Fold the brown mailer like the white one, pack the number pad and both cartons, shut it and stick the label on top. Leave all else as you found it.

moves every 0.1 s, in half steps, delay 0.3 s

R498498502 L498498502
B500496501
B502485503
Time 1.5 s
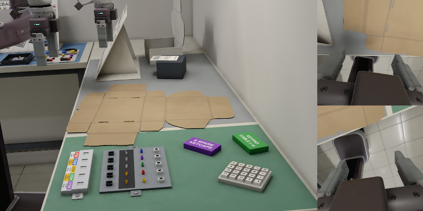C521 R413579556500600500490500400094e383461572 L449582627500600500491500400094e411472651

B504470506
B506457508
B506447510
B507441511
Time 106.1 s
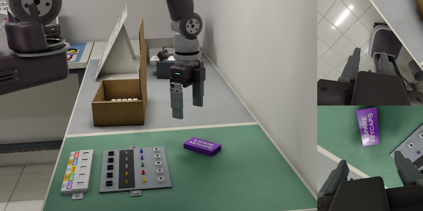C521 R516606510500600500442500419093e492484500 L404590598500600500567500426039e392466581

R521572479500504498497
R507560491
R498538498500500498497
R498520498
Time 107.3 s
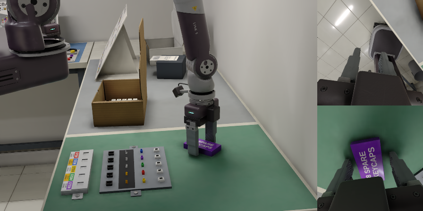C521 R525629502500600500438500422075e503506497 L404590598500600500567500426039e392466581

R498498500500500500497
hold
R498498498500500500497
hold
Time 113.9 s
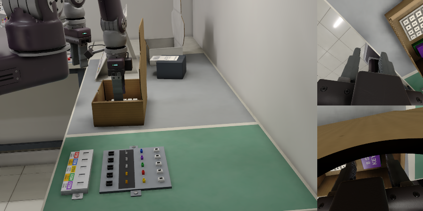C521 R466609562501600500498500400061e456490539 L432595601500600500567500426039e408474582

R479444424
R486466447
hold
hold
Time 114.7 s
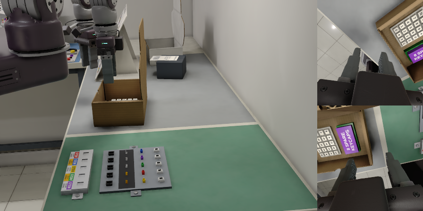C521 R462592546500600500498500400061e452470523 L437596602500600500567500426039e413477582

B496524471
B495534460
B493543449
B493551439
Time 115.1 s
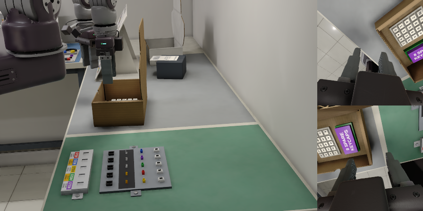C521 R461592545500600500495500400061e450469524 L438596602500600500565500424039e412477583

B493557432
B492563426
B492566422
B492568419
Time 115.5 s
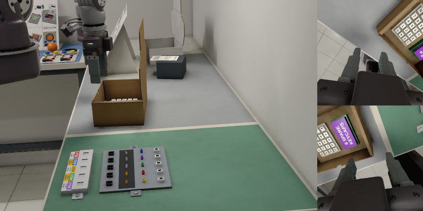C521 R452592547500600500480500402061e440470526 L438596606500600500552500415039e411477590

B493568419
B492568420
B492565423
B492560428
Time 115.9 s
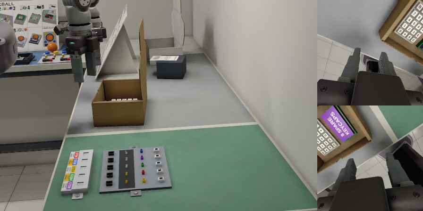C521 R441592551500600500458500409061e425470533 L441596612500600500532500405039e411477602

B493554436
B494547444
B495538454
B496529465
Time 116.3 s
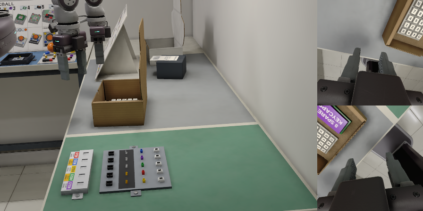C521 R431592558500600499440500420061e412470544 L444596617500600500510500401039e413477614

B497519477
B498509489
hold
hold
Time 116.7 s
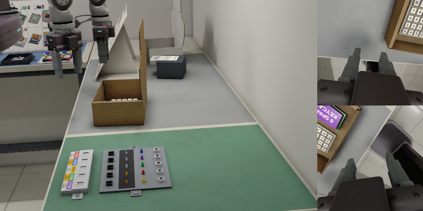C521 R427592562500600499430500428061e405470551 L447596619500600500498500400039e416477621

hold
hold
hold
hold
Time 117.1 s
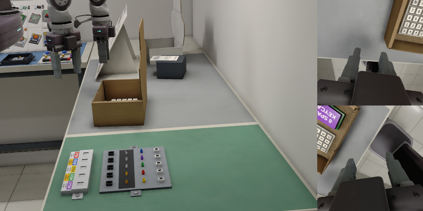C521 R426592562500600500429500429061e404470552 L447596619500600500497500400039e416477621

hold
hold
R509504480500486498497 L503510504501508492500
R521512465497470494500 L507524509501518482500
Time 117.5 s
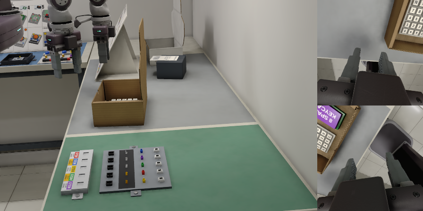C521 R426592562500600500429500429061e404470553 L447596619500600500497500400039e416477622

R528516455497464494497 L510530513501522478500
R528514455497462494494 L512526512501522478500
R528512457497462492500 L517508508502520471500
R526514458497462492497e506508487 L522488501503516463500e496490503
